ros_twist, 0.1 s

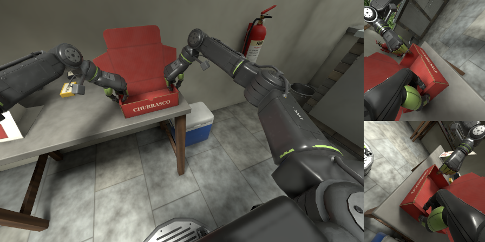R 632 -209 65, 25 -6 -97, 0 100 -7, 0, tips 15 37 123, 16 59 125, 7 45 62, -10 42 56, -22 41 51. L 631 33 66, 26 7 -96, 0 100 8, 0, tips 16 -38 123, 16 -58 124, 7 -45 63, -10 -43 55, -22 -42 51. Base. Camera 98 -31 424, 64 -26 -72, -38 -93 0

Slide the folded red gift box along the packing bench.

right_twist: {linear: {x: 0.003, y: 0.005, z: 0.002}, angular: {x: 0.00, y: 0.00, z: 0.00}}
right_gripper: {position: 0.003}
right_thumb: {thumb_x: -0.001, thumb_y: -0.015, thumb_z: 0.002}
right_index: {index_x: -0.001, index_y: 0.016, index_z: 0.002}
right_middle: {middle_x: 0.000, middle_y: 0.000, middle_z: 0.000}
right_ring: {ring_x: 0.000, ring_y: 0.000, ring_z: 0.000}
right_little: {little_x: 0.000, little_y: 0.000, little_z: 0.000}
left_twist: {linear: {x: 0.000, y: 0.000, z: 0.000}, angular: {x: 0.00, y: 0.00, z: 0.00}}
left_gripper: {position: 0.000}
left_thumb: {thumb_x: -0.010, thumb_y: 0.030, thumb_z: 0.010}
left_index: {index_x: -0.010, index_y: -0.060, index_z: 0.020}
left_middle: {middle_x: 0.000, middle_y: 0.000, middle_z: 0.000}
left_ring: {ring_x: 0.000, ring_y: 0.000, ring_z: 0.000}
left_little: {little_x: 0.000, little_y: 0.000, little_z: 0.000}
cmd_vel: {linear: {x: 0.000, y: 0.000}, angular: {z: 0.00}}
